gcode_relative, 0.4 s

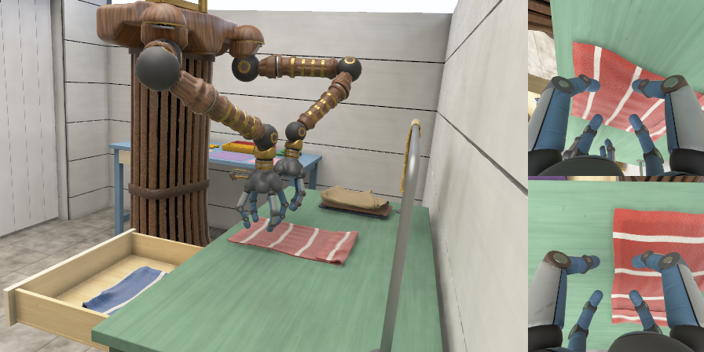R 512 -194 893, 4 1 -100, 50 86 3, 85, tips 0 -53 178, 52 0 179, 0 52 179, -52 0 179. L 454 33 893, 5 -27 -96, 19 95 -26, 85, tips 0 52 179, 52 0 179, 0 -52 179, -52 0 179. Base. Camera 1221 -1297 1343, -53 82 -22, 83 56 7

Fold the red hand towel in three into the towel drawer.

T1 G91 G1 X23.8 Y6.7 Z-12.2 A-6.0 B-0.2 C-0.5 S84.7
T2 G91 G1 X26.2 Y-1.8 Z-12.0 A4.2 B-2.0 C-11.6 S85.0
